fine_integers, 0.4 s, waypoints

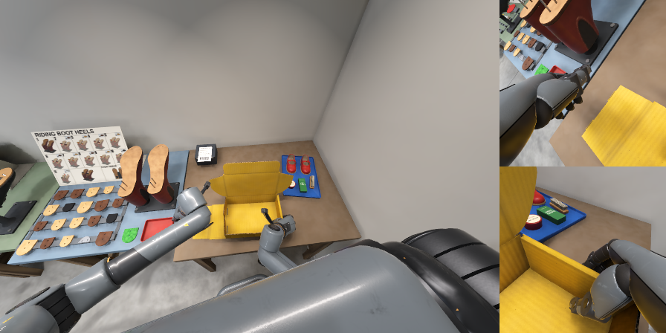R 356 -245 28, 45 2 -89, -5 -100 -5, 26, tips 17 26 123, 25 68 124, 6 68 124, -14 68 121. L 451 121 111, -13 -20 -97, -51 -83 24, 0, tips 67 -95 79, 27 -81 105, 6 -85 111, -16 -79 106. Base. Head -17 52. Camera 122 -22 805, 59 -18 -78, -30 -95 0
35612,-24508,2784,-30157,1001,-7187,2570,1663,2576,12328,2545,6801,12403,560,6792,12430,-1450,6839,12098,45081,12062,11142,28008,-7941,-1051,0,6655,-9480,7940,2721,-8087,10525,560,-8480,11102,-1579,-7906,10573,0,0,0,-3013,9017

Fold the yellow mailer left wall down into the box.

35622,-24522,2703,-30137,1011,-7204,2583,1649,2568,12329,2536,6782,12400,560,6756,12427,-1439,6871,12082,45789,12849,10689,28341,-6463,-907,0,6656,-9477,7943,2729,-8073,10521,560,-8525,11132,-1590,-7942,10643,0,0,0,-2984,9003
